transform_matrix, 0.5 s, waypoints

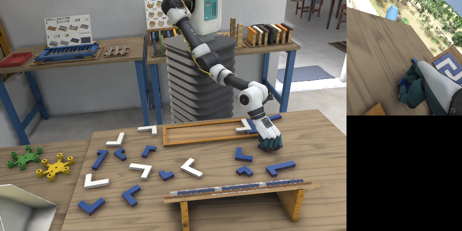R 633 -184 825, 0 0 -100, 100 -2 0, 8, tips 18 30 106, 18 62 107, 6 43 72, -10 40 64, -21 39 58. Base. Camera 1164 -944 1536, -73 44 -52, 56 83 -8
matrix: 0.015 1.000 -0.001 0.633 1.000 -0.015 0.000 -0.184 0.000 -0.001 -1.000 0.825; gripper: 0.008; thumb: 0.018 0.030 0.106; index: 0.018 0.062 0.107; middle: 0.006 0.043 0.072; ring: -0.010 0.040 0.064; little: -0.021 0.039 0.058
base: 0.000 0.000 0.000

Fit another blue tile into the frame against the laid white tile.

matrix: -0.118 0.993 -0.001 0.612 0.993 0.118 0.001 -0.181 0.001 -0.001 -1.000 0.863; gripper: 0.000; thumb: 0.019 0.041 0.101; index: 0.020 0.051 0.102; middle: 0.007 0.043 0.066; ring: -0.010 0.040 0.059; little: -0.021 0.040 0.054
